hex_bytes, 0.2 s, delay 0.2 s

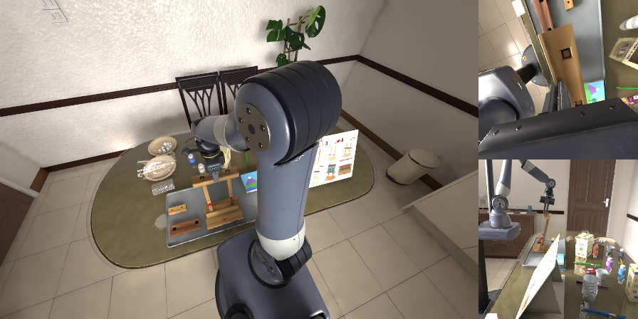R -93 540 347, 5 99 -15, -30 16 94, 6. Base. Camera 852, 0 78 63, 100 0 0

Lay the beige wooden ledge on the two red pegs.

8027FD947800800800FF8800800800
